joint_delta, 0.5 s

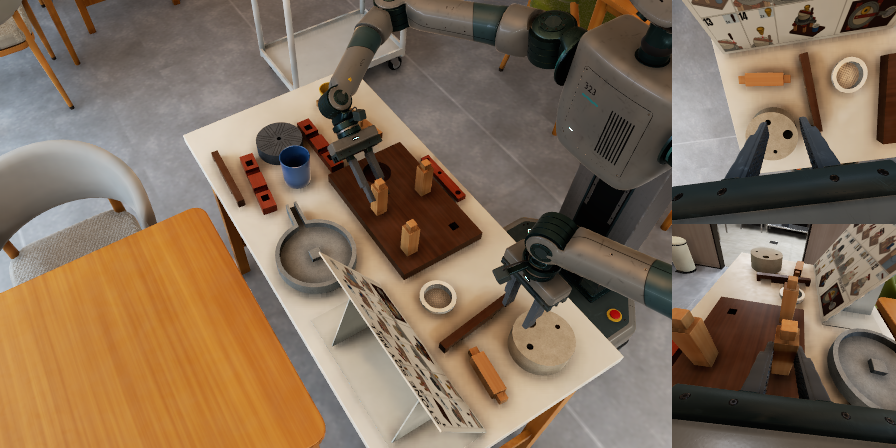R joints 77 66 -91 100 -42 54 100, 562 -248 96, 2 82 -57, 100 -2 1, 31. L joints 110 45 -105 118 -78 83 -111, 527 218 177, 0 0 -100, -1 -100 0, 50. Torso joints 614. Base. Camera 1102 530 1258, -28 -52 -81, -86 51 -4

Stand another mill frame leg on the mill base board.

R489497498493499495489469 B500500500
